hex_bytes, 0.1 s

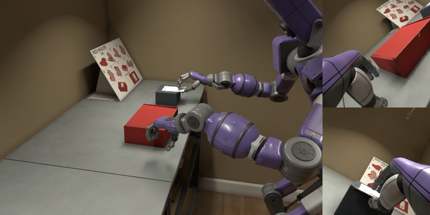R 105 500 1507, -77 64 3, -63 -76 14, 18, tips 15 31 124, 21 63 125, 4 64 125, -12 62 122. L 1 517 959, -25 94 23, 70 34 -63, 51, tips 15 -14 125, 21 -79 126, 4 -80 126, -12 -80 122. Base. Camera 1385, 0 37 93, 100 0 0

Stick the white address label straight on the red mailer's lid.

8048107EF800800800E1C8008008008007EA8028007E77FE8007E080180080080080080080079A800800800800800800800800800800800800800800800
